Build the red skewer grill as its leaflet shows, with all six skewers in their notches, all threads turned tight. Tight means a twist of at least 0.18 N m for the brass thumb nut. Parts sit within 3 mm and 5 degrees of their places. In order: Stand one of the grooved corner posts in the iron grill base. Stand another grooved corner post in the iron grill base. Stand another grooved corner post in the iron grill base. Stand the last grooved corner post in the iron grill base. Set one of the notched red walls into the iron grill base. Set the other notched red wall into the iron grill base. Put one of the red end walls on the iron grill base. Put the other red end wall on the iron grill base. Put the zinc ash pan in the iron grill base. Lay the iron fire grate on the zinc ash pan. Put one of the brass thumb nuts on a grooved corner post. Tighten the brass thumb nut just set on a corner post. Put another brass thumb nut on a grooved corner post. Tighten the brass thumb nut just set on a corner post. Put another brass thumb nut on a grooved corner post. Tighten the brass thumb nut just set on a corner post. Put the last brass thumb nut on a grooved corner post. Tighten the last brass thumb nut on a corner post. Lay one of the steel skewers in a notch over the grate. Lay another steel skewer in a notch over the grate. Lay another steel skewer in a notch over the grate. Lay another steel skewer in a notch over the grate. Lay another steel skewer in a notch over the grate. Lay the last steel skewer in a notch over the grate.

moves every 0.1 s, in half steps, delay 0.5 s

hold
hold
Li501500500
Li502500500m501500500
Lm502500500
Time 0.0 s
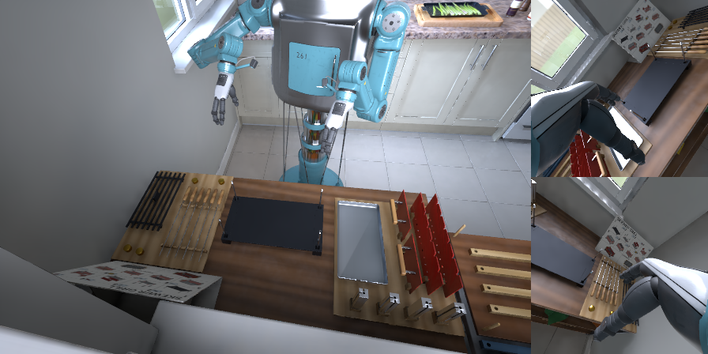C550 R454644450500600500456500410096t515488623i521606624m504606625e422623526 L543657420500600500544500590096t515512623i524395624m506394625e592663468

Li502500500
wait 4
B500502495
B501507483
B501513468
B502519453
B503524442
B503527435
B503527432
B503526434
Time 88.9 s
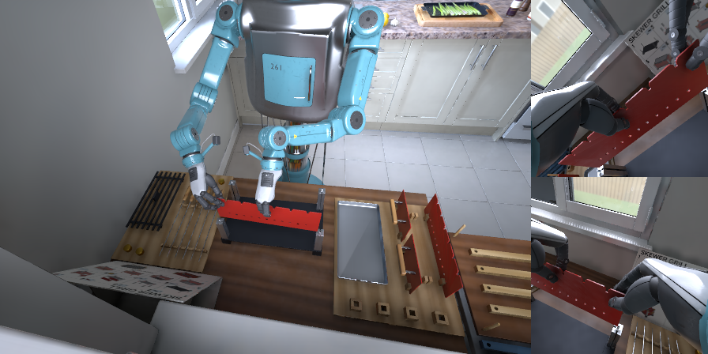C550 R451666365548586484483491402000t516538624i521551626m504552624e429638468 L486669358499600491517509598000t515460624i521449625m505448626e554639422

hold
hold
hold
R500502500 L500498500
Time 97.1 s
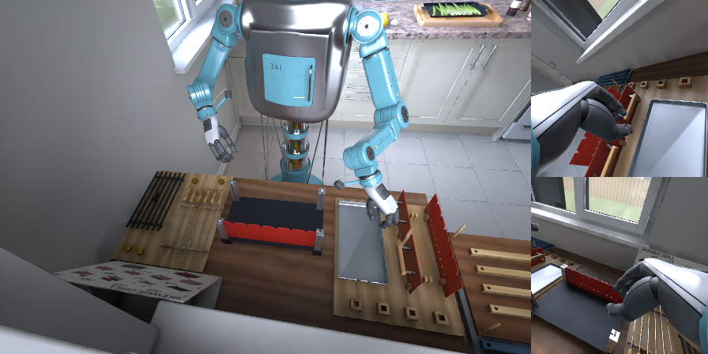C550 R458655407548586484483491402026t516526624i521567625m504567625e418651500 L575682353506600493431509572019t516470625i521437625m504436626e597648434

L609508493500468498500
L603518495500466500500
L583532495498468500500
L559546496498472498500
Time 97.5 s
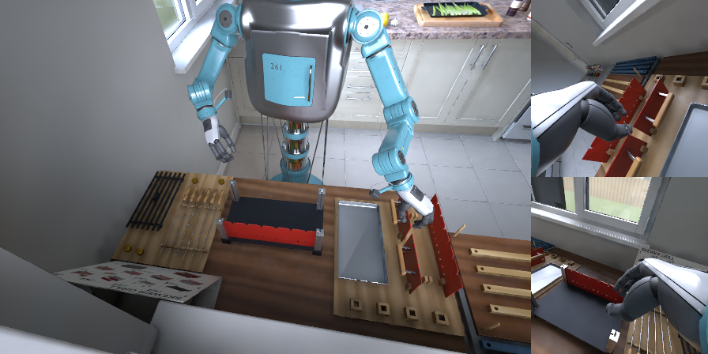C550 R458655407548586484483491402026t516526624i521567625m504567625e418651500 L598683352507600495417509555019t516470625i521437625m504436626e604645435

L530546497500478498500
L510536499500486498500
L500520500
hold
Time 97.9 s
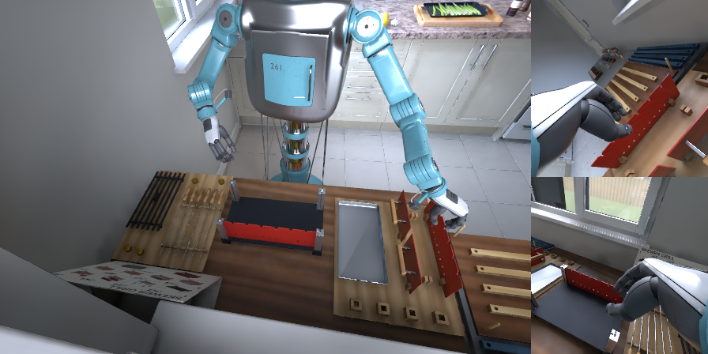C550 R458655407548586484483491402026t516526624i521567625m504567625e418651500 L621685350508600497406508534019t516470625i521437625m504436626e607641433

hold
hold
hold
L498502500
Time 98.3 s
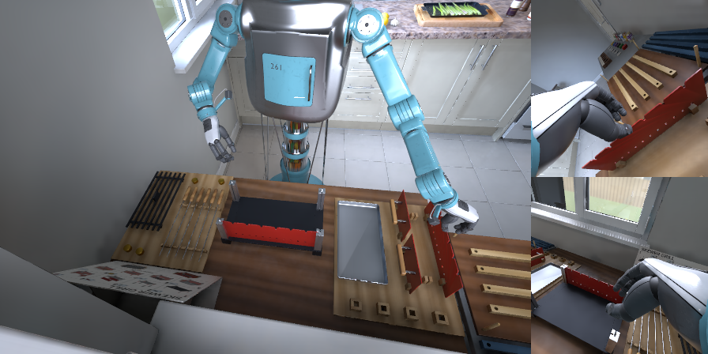C550 R458655407548586484483491402026t516526624i521567625m504567625e418651500 L630693350509600499402509518019t516470625i521437625m504436626e603640428

hold
L500502498
hold
hold
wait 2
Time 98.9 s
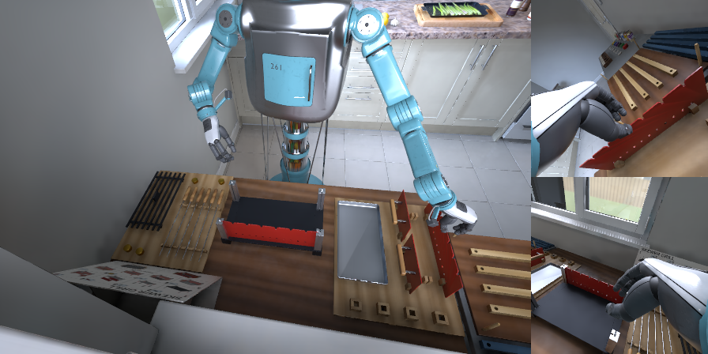C550 R458655407548586484483491402026t516526624i521567625m504567625e418651500 L629694350509600498402510517019t516470625i521437625m504436626e603640428

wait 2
L500514500500498502500
L500528498
L498542498
L500548500t499496500i500503500m500504500
L500546500t499493500i500505500m500506500
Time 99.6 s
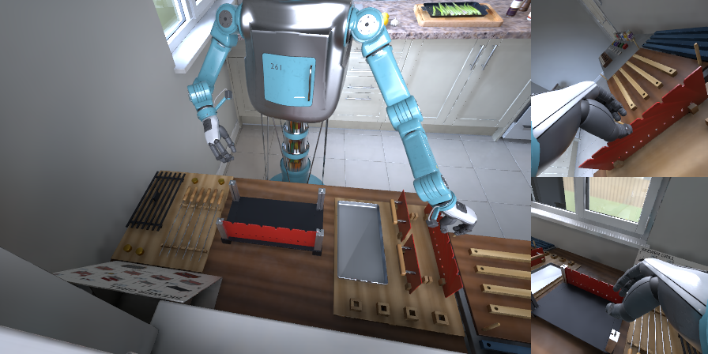C550 R458655407548586484483491402026t516526624i521567625m504567625e418651500 L629694350509600498402510517019t516470625i521437625m504436626e602640428

L500536500m500506500
L500520500t500494500i500505500m500506500
Lt500494500i500505500m500506500
Lt500495500i500505500m500506499
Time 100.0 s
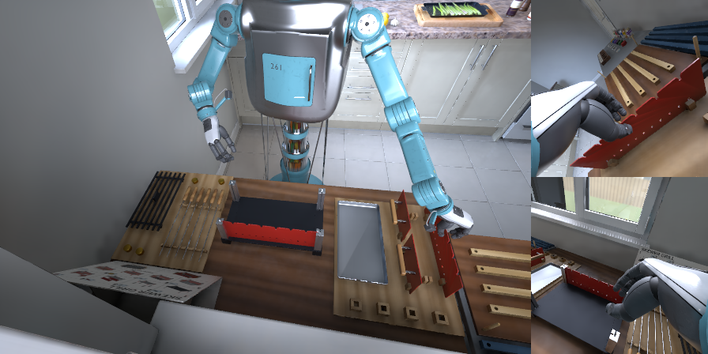C550 R458655407548586484483491402026t516526624i521567625m504567625e418651500 L629701349508600499402509517018t516470625i521437625m504437626e600640427

Lt500495500i500506500m500505499
Lt501492497i500504498m500504498
Lt502480492i499511495m501507496
Lt504469484i499517490m501511493
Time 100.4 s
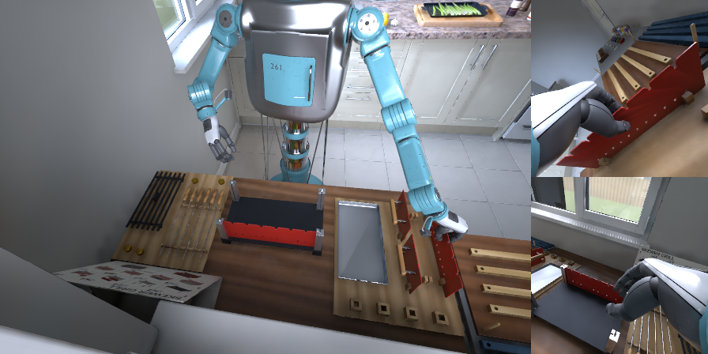C550 R458655407548586484483491402026t516526624i521567625m504567625e418651500 L629707349509600499402509517004t515463625i521442626m504444626e597640425

L500500500t504466482i498520490m501513493
hold
L500490500t505468483
L500478500
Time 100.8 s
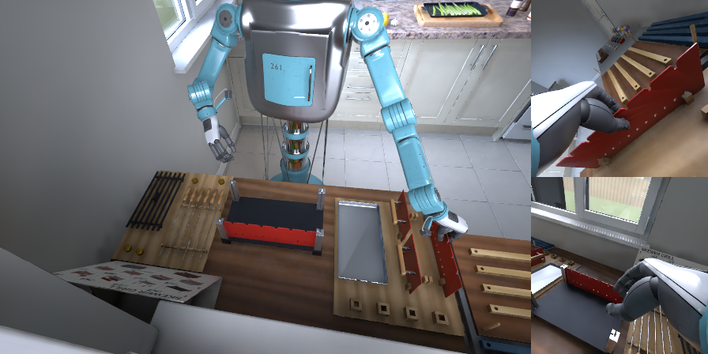C550 R458655407548586484483491402026t516526624i521567625m504567625e418651500 L629707349509600498402509517000t515460625i521447626m504447626e597640425

L500456498498502500500
L500434498498506500500e538500520
L502412500500512500500e548494523
L500400500500518500500e550490523
